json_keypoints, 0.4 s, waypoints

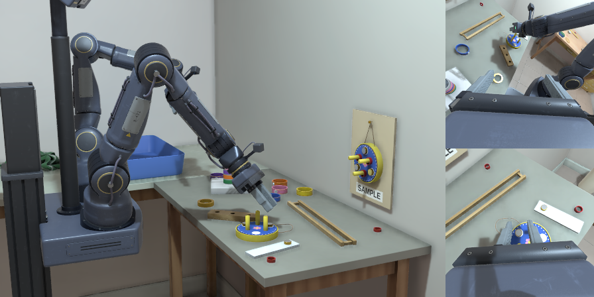R 482 -358 84, 50 -44 -75, -66 -75 0, 32. L 371 38 289, 2 -80 -60, -86 -32 40, 110. Base. Camera -172 -1765 579, 34 92 -21, 94 -35 -1
{"right": {"points": [422.8, -305.1, 173.8, 499.8, -338.8, 84.2, 465.2, -377.8, 84.3]}, "left": {"points": [368.1, 133.8, 360.8, 315.0, 16.7, 315.1, 426.2, 58.9, 262.6]}, "base": [0.0, 0.0, 0.000]}

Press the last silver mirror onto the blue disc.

{"right": {"points": [393.3, -438.9, 146.0, 479.7, -434.5, 58.2, 464.1, -488.4, 58.2]}, "left": {"points": [368.3, 133.0, 360.7, 315.3, 15.9, 314.9, 426.6, 58.2, 262.6]}}
